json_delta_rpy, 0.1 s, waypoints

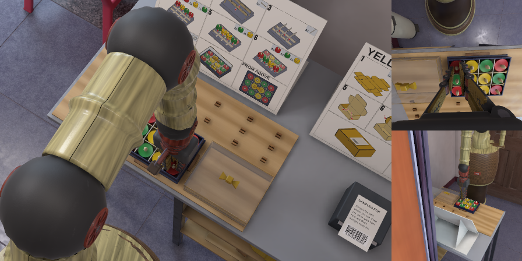R 421 -99 50, 0 0 -100, 34 94 0, 15. Camera 2 -177 1347, 37 3 -93, 20 -98 5

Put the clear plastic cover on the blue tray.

{"arm": {"position": {"x": 0.2, "y": -0.1, "z": 6.4}, "rotation": {"roll": 0.1, "pitch": -0.2, "yaw": -0.1}, "grip": 0.22}}
